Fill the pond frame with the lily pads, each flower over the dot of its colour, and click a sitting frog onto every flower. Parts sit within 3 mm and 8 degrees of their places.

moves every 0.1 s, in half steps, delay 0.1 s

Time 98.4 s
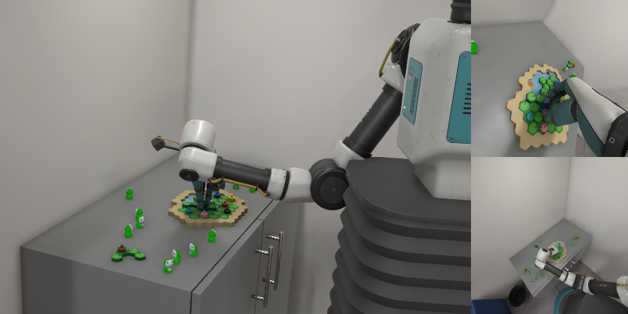C518 R491645599503600502523497597009t515536624i524561625m506558625r490543556l478541551e562612558

R502508499
hold
hold
hold
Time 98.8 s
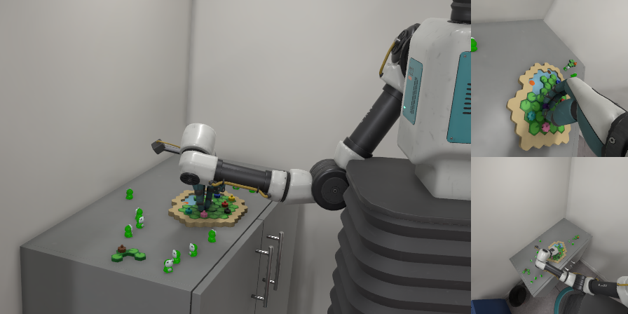C518 R491646599503600502523497597009t515536624i524561625m506558625r490543556l478541551e562613558

R502498499
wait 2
R502496499t500506498i499497499m500497498
R502492499t500501500i500499500m500499500
R502488499t500498500i500502500m500502500
R502484499t500496500i500504500m500504500
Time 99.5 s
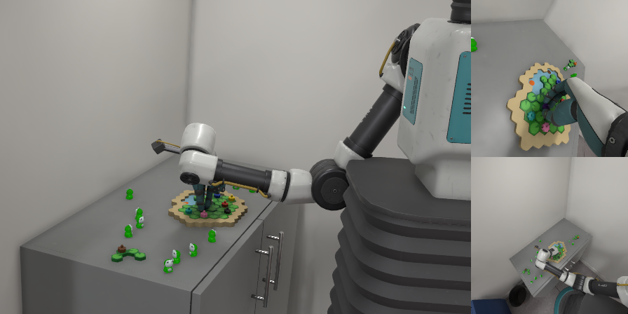C518 R491646599503600502523497597010t515535624i524562625m506558625r490543556l478541551e562613558

R504478502t500490500i500510500m500511500r500499502l500499501
R508472509t500487500i500512500m500513500r500498504l500499503
R520474533t500490500i500506500m500509500r500496505
R535480562t500495500r500498506l501499506
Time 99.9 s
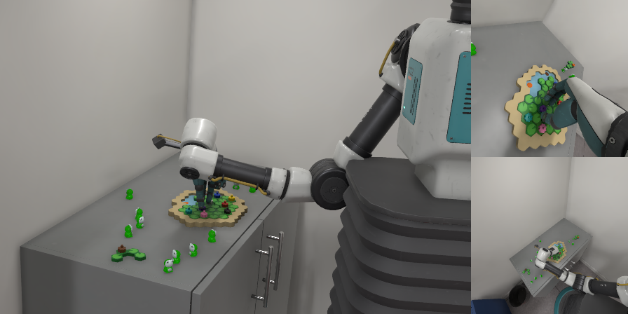C518 R492643599503600502523497597028t515527625i524571625m506568626r490542557l478541552e562612559

R552488590498500501500r500500504l500500504
R561492609i500499500r500501503l500500503
R567496617500500503500r500500502l500500502
R569496618500500503500r500500502
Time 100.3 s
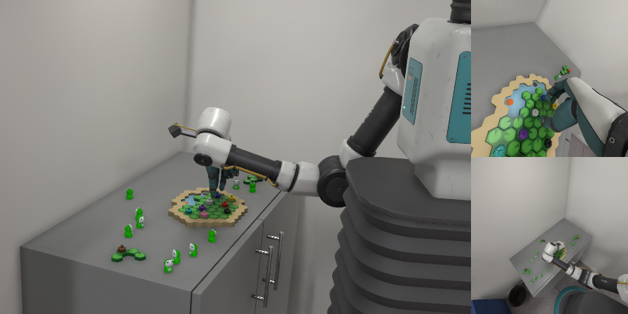C518 R501641616502600501523498597036t515522625i524572625m506572625r490541563l478540557e569615574

R567494617r500500502
R566494618498500501500l501500501
R564496616498504501500
R564496616500512503500l501499501
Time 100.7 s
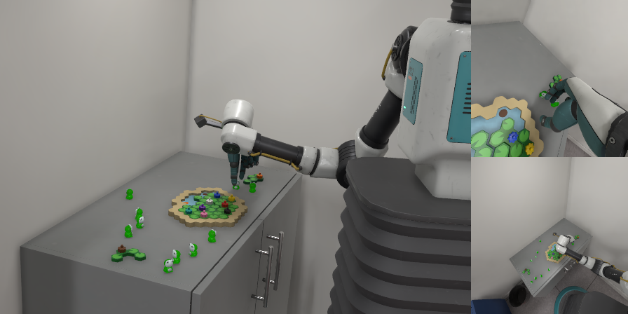C518 R514641640501600500523499597035t515522625i524572625m506572625r490541566l478540559e585612599

R562494611501528502500
R558496603500540500500
R543500579500538500500
R529504552500530500500
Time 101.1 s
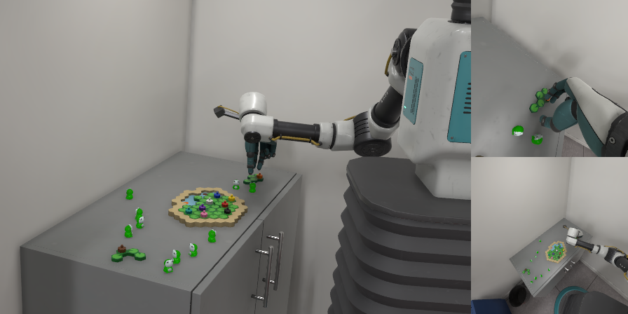C518 R526640663500600500539500592035t515522625i524572625m506572625r490541566l479539560e596597621

R514504522502516499500
R505500506
hold
R500496497500500500500
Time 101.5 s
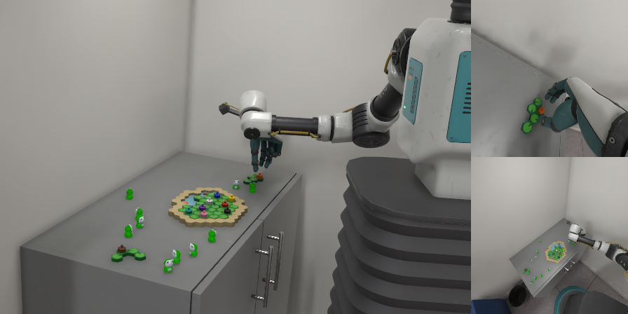C518 R530642670500600500551500586035t515522625i524572625m506572625r490541566l479539560e595594624

hold
hold
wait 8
R499508498t500506500i500495500m500495500
R500518497
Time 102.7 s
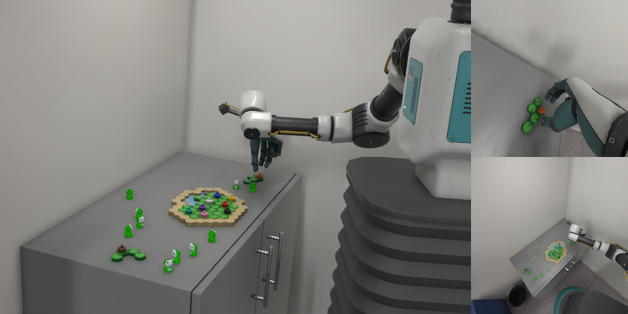C518 R530642670500600500551500586035t515522625i524572625m506572625r490541566l479539560e595594624

R500526497t500506500i500495500m500495500
R502522499t500505500i500495500m500495500
R502516499t500505500i500495500m500495500
R500508500t500505500i500495500m500495500
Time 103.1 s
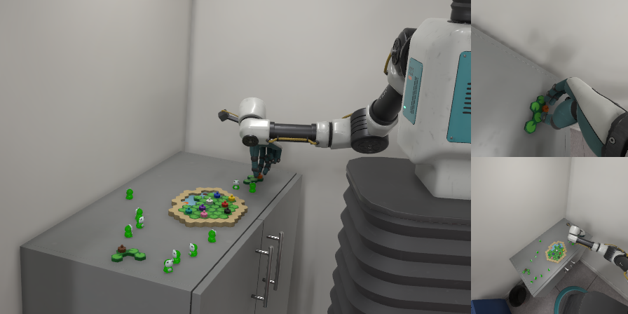C518 R530647670500600500551500586021t515529625i524565625m506565626r490541566l479539560e594597621

Rt500505500i500495500m500495500
R500500497t500505500i500495500m500495500
R500500497t500506500i500495500m500499500
R500502497t500501499i500495500
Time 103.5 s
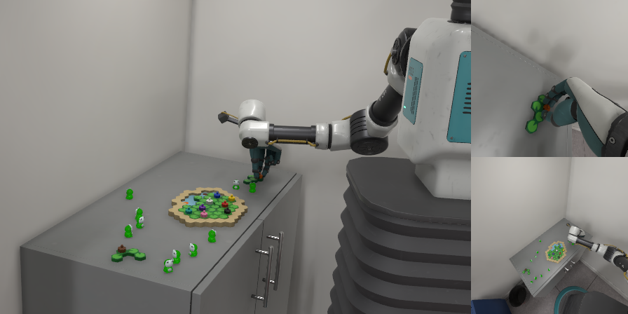C518 R530648670500600500551500586012t515533625i524559626m506561626r490541566l479539560e594598620

Rt500503499i500498500m500498499
R502504499t500507498i499498499m500494498l500500499
Rt501512497i499497498m500493497r500500497l500500498
R503500497t501515496i499495498m500492497l501500497
R500490497499498498500i499495498r500500497
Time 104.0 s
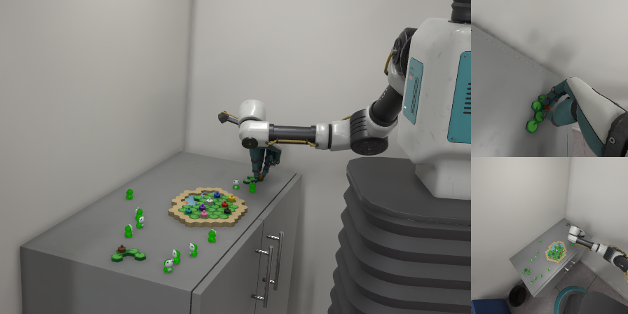C518 R530648670500600500551500586009t515535625i524557625m506561626r490540564l479539558e594598620

R496476495500492500500t501513496r500500497l501500497
R485456489500478500500t501512496r500500497
R474446483500460500500
R461454476500442500500r500500497l500500498
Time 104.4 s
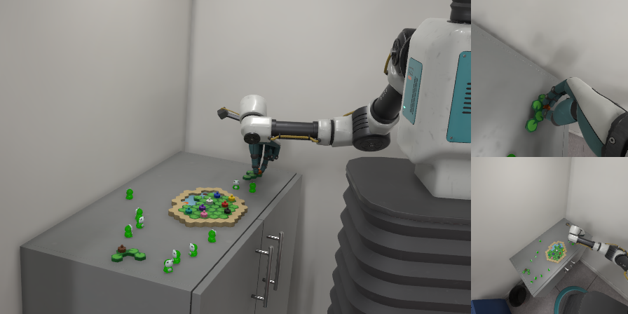C518 R528643669500600500542500591008t515536625i524557625m507561626r490540561l479539555e596596622

R454472471500432500500
R454488469500426500500
R453492467500426500500r500501498l500501498
R454496466500426500500
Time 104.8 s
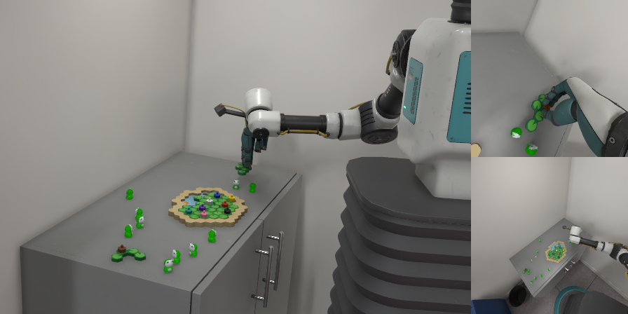C518 R519638664501600500496500600008t516536625i524557625m507561626r490540559l479539553e600592626

R454496466501426502500
R457498466500426503500r499501499l500501499
R457498463498426501500
R459496462498426501500
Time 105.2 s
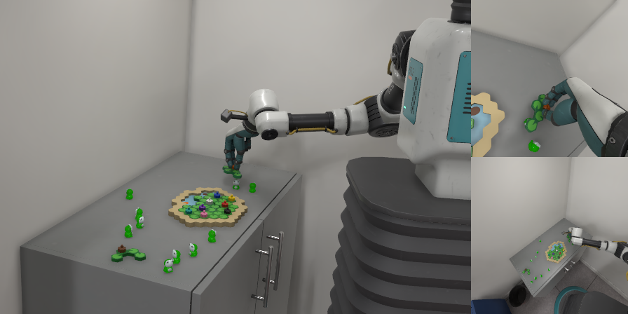C518 R510638657500600500447500585008t516536625i524557625m507561626r490541557l479540552e605588629

R460496460500426500500r500501499l500501499
R460496460498426501500
R460498460498426501500
R463498461498426501500
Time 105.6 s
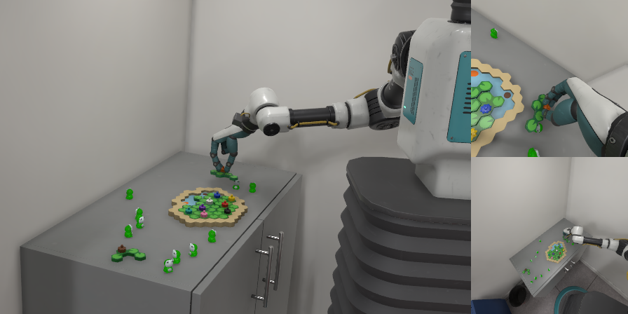C518 R502638650501600500412500548008t516536625i524557625m507561626r490542556l478542551e605584632

R463498458500424500500
R466496458500426500500
R466496455500426500500
R469496455500426500500
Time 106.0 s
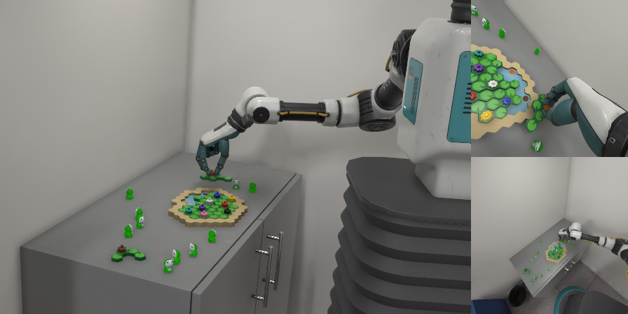C518 R495638642501600500400501499008t516536625i524557625m507561626r490542556l478542551e599586631

R469496453500424500500
R469496453500424500500
R471496451500424503500
R472496450500424503500
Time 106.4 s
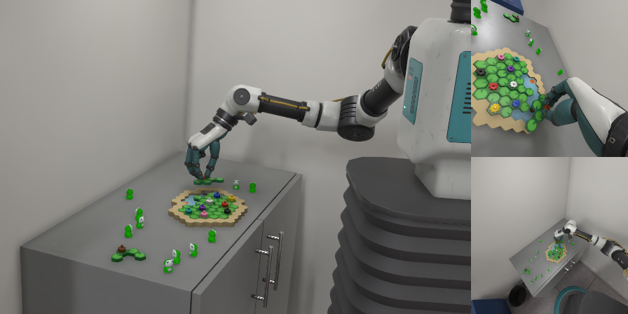C518 R489638633501600500414501449008t516536625i524557625m507561626r490542556l478542551e587591626

R475496450500426500500
R477496449502426499500
R478496447500426500500
R481500448500426500500
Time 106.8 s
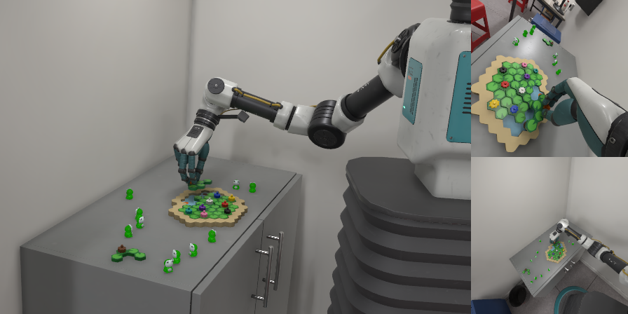C518 R483639623500600500450500413008t516536625i524557625m507561626r490542556l478542551e568593616

R482502452500432500500
R487510461500448500500
R493516474501466502500
R499512487503484500500
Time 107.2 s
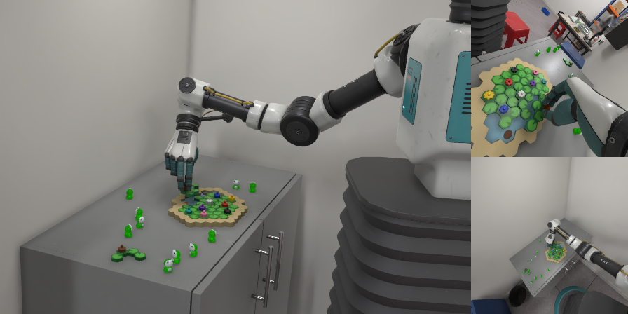C518 R480641614500600499490499401008t516536625i524557625m507561626r490542556l478542551e550590604

R503502495
R504496499500500500500
R503498497500500500500
R502496499
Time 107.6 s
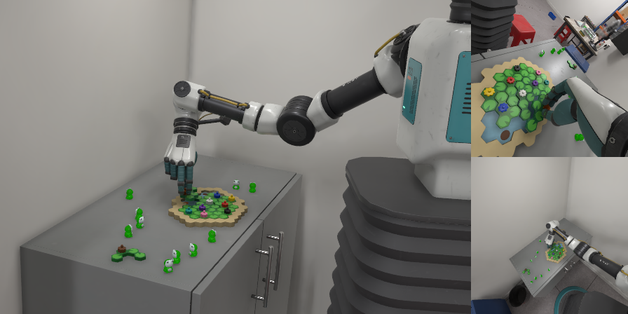C518 R480642613500600500495500400008t516536625i524557625m507561626r490542556l478542551e547589602

hold
hold
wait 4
R506496498
hold
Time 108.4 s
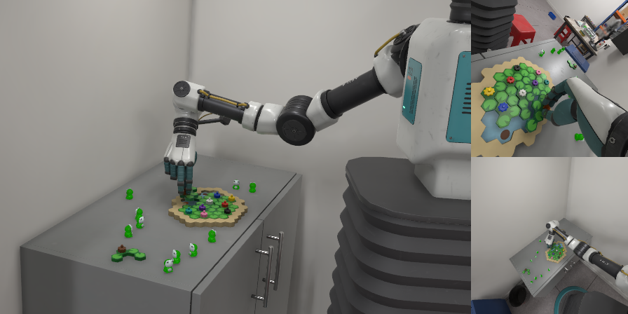C518 R479642613500600500495500400008t516536625i524557625m507561626r490542556l478542551e547589602

hold
hold
Rt500512496m499491496r500501500
hold
hold
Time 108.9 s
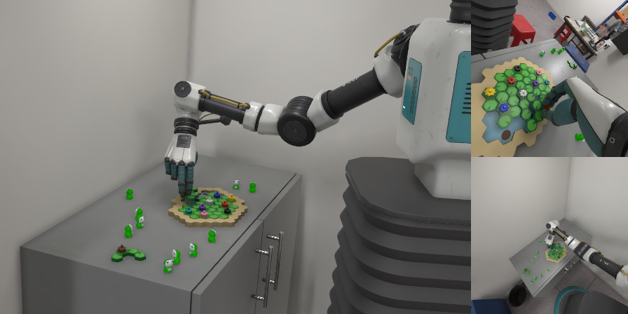C518 R480642613500600500495500400008t516536625i524557625m506560626r490543556l478542551e547589602

R503498497500498500500
R504500499500494503500
R506504498500492503500
R504508499
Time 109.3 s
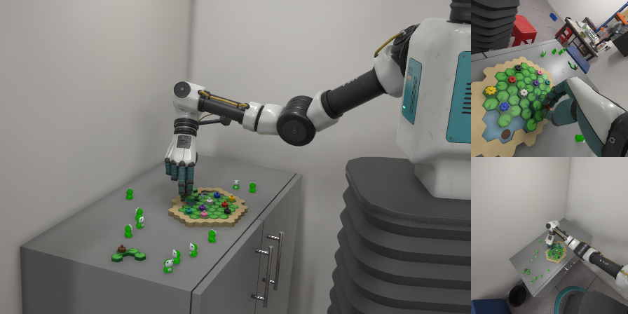C518 R480643614499600500497500400008t516535625i524557625m506560626r490543556l478542551e547589602

R503508497
R502508496
R503508497
R503508497
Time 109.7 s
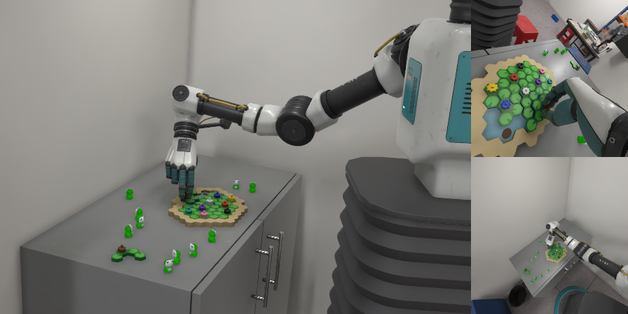C518 R480645613499600500499500400008t516535625i524557625m506560625r490543556l478542551e547589601

R503510497
R502496499
Ri499497499m500493498
hold
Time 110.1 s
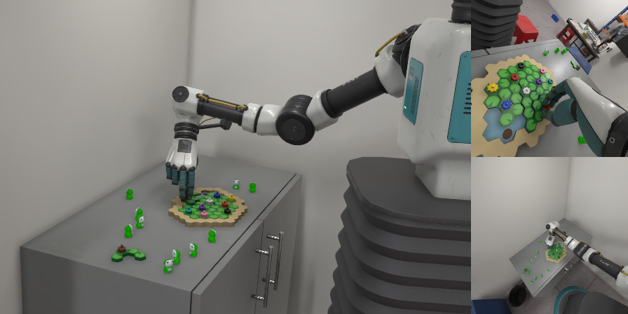C518 R480645614499600500498500400008t516535625i524556625m506559625r490543556l478542551e546588601

hold
hold
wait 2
R502498496500496500500
R502498496500494500500
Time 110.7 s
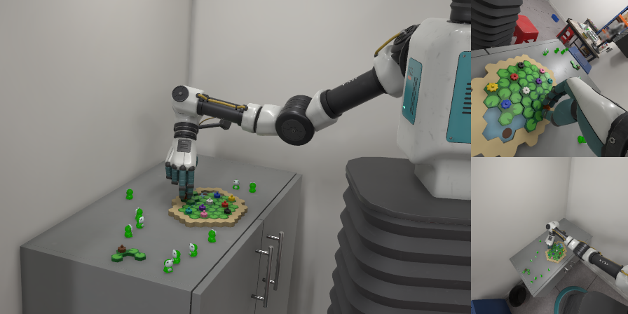C518 R480645614499600500498500400008t516535625i524557625m506560626r490543556l478542551e546588601

R500498494500494500500
hold
R503498495500504500500
R505498493500510500500t498513496i499496499
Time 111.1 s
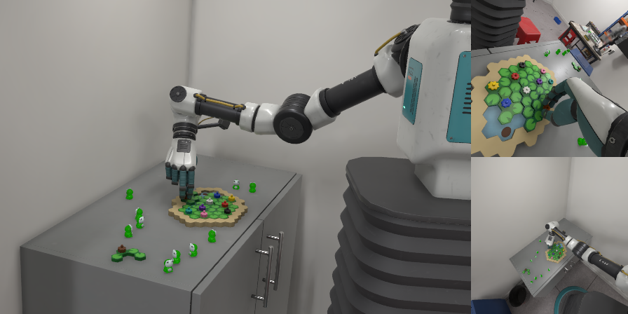C518 R480645614499600500502500400008t516535625i524557625m506559626r490543556l478542551e545587600

R506498495
R506498498
R503498500500496500500
R503498500500492500500
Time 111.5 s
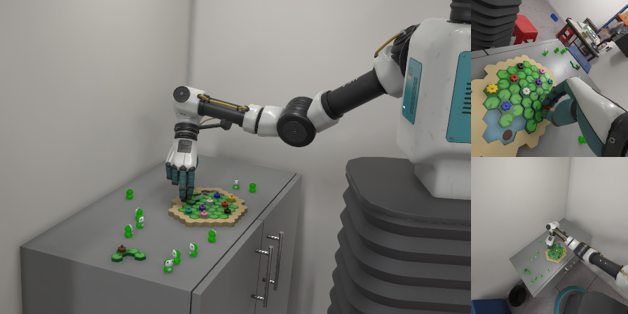C518 R480645613499600500497500400008t515535625i524556625m506559626r490543556l478542551e547589601

R500496500501492502500
R500494500
R500494497500496500500
R502498496500496500500
